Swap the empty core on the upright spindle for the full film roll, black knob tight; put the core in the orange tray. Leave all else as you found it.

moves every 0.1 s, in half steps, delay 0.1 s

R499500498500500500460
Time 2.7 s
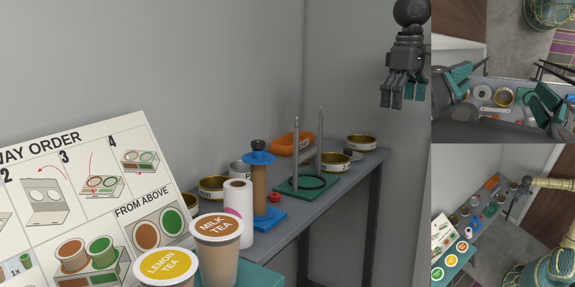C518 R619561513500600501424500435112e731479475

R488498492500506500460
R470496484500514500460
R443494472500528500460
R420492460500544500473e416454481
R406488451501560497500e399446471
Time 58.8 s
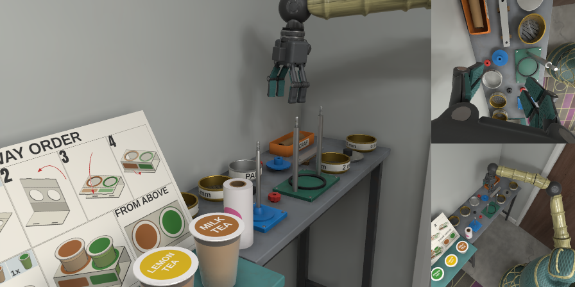C518 R545556529491600499545503411082e664494489

R453480387498524496500e465460458
R453484387498524496500e460462456
R452488386498524496500e459464454
R453492387498522496500e457468453
R453494387498522496500e453470450
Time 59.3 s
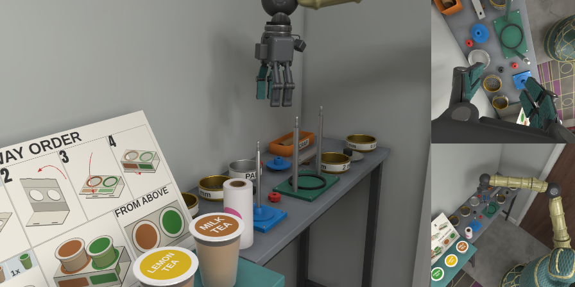C518 R533552498494600499523501403082e654483477

R453500387498522496500e450472447
R452504386498520496500e449476445
R455510387499520498500e449480445
R456518389501520497500e446484444
R455530391501518497500e443490446
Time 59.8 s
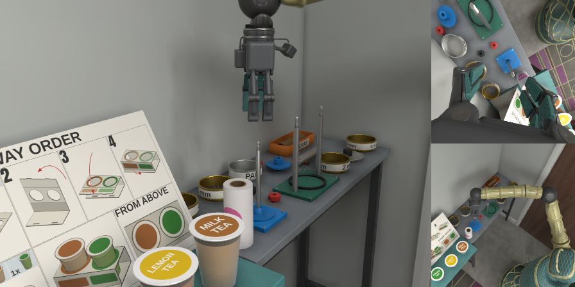C518 R520552467497600500502500400082e641476462

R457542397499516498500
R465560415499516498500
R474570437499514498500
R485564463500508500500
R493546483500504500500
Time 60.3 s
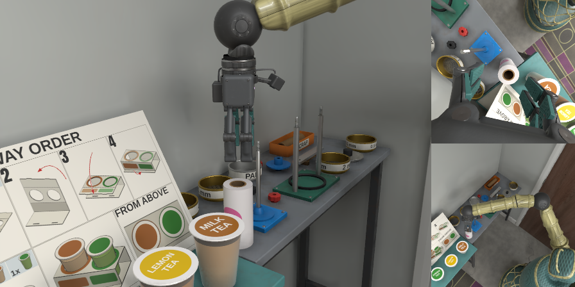C518 R509566442500600501486501401082e625475449

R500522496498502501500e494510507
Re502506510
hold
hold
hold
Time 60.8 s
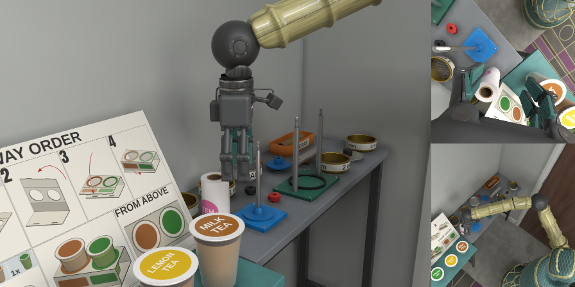C518 R509572440499600500484500401082e623477449

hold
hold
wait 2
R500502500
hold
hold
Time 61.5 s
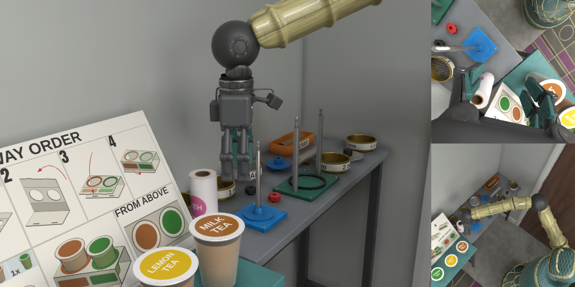C518 R508572440499600500484500401082e623477449

hold
R485490495
R465480493
R439486489
R426498488
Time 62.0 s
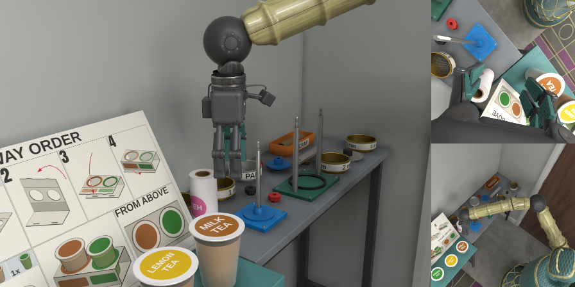C518 R503570439499600500484500401082e620478447

R437512489e447540481
R460518493e466530492
R484510498e483514496
R496502500e497502499
Re500498500
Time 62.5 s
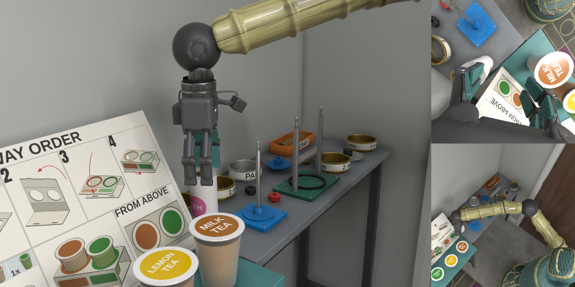C518 R492572437500600500484500401082e609486443

R500500500
hold
hold
R490486496
R478478494
R474496494
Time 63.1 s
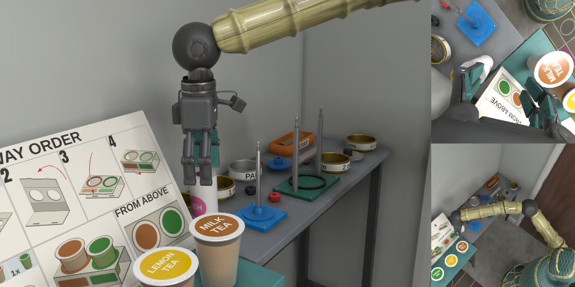C518 R491571437499600500484500401082e608486442

R478516494
R487516499
hold
hold
hold
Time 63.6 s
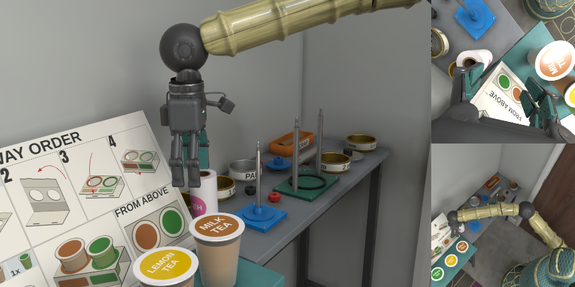C518 R486572436500600500484500401082e604489440

hold
R494506496500514500500
R487512495500528500500
R486522493502534499500
R492530497502534499500e486510488
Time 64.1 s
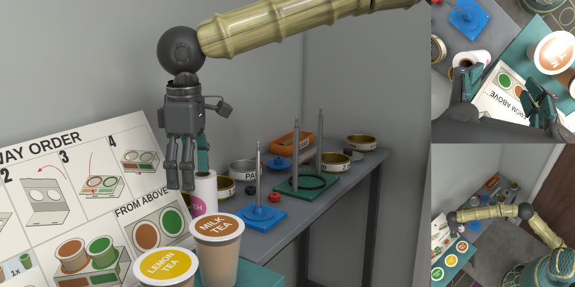C518 R484574435499600500471500404082e603490438

R497538497500520500500
R500544500
R500538500
R500526500
R500520500
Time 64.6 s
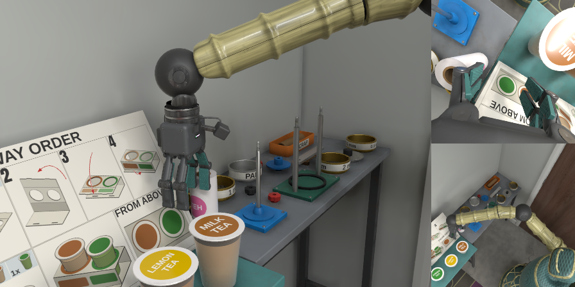C518 R484583435500600501459501409082e600493437

hold
hold
hold
hold
R500500500500502500500
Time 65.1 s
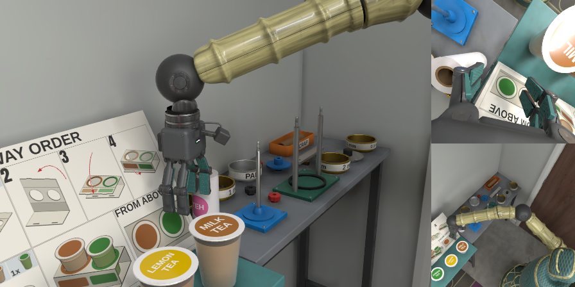C518 R484585435500600501460500409082e599493438

R500488500
R500466500
R502442504500494500500
R503420507500486500500
R512420528500474500500e526482522
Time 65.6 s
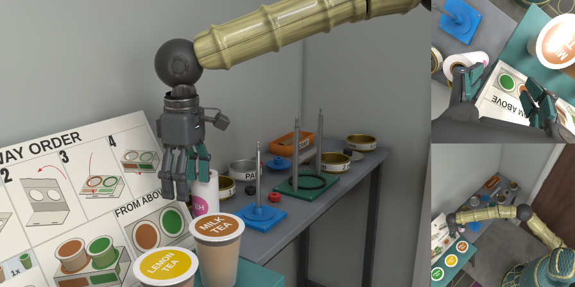C518 R484576435500600501462501408082e601491437

R524436557500458500500e535492548
R532470576498450501500
R532506576498450501500
R522530554500460500500
R510538530502474499500
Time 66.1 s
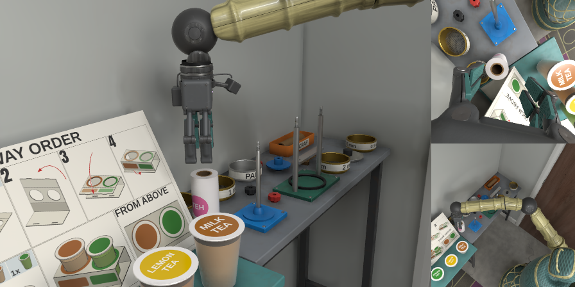C518 R491567452499600500501500400082e610489448

R505530511502486499500
R501514502
hold
hold
hold
R500516500
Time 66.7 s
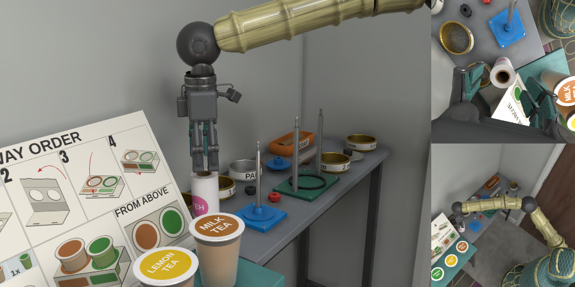C518 R491572454499600501510501401082e610492452

R498532501
R498546501
R500550500e493522514
R502542499
R500528500
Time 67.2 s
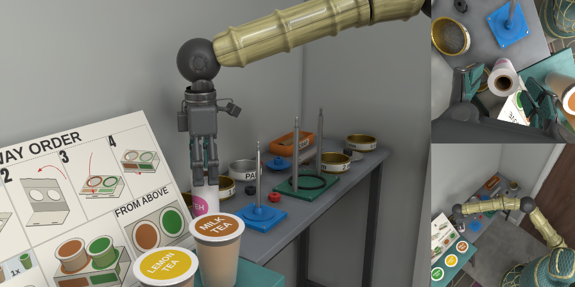C518 R491581454499600501510501401082e609495454

R499512498
hold
hold
R500500500500500500469
hold
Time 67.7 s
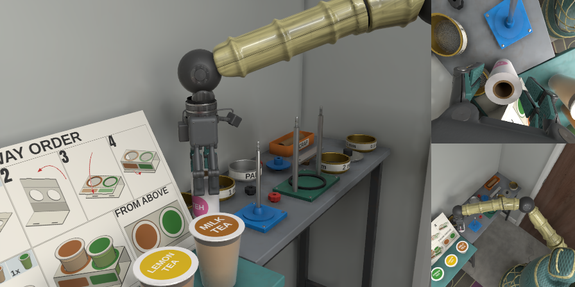C518 R491585455499600501510501401082e608497455

hold
hold
hold
hold
R500496500500500500494
R500478500
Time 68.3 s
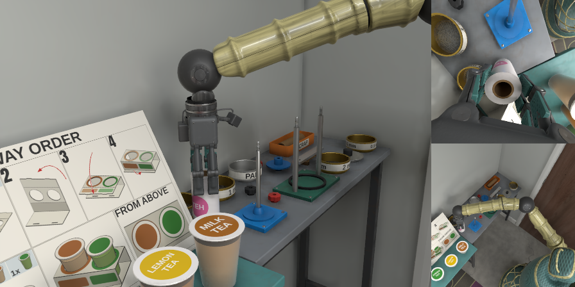C518 R491585454499600501510501401056e608497455

R500452500
R502420499500502500500
R504394500500506500500e518466486
R517384504500510500500
R531382511500514500500
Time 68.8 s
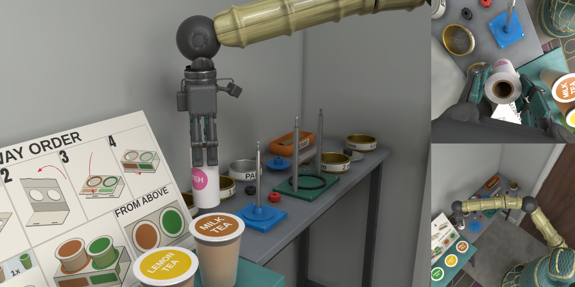C518 R492566455499600501507501400056e611491452

R545386514500516500500
R556394515500518500500e559446501
R571404520499518498500
R580418525499516498500
R579444523500514500500
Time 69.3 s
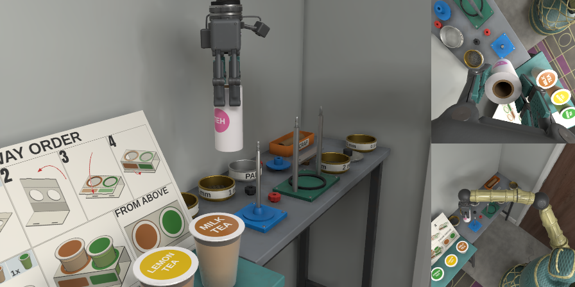C518 R507538459499600501491500400056e626476451

R569470519500510500500
R547500513499506498500
R525518507499504498500
R508518503
hold
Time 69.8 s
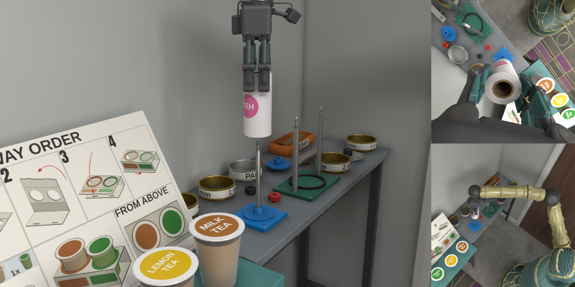C518 R521535463499600500484500401056e641468453

hold
hold
hold
R499518498e499508509
R498538496e496512512
R499562498e495514513
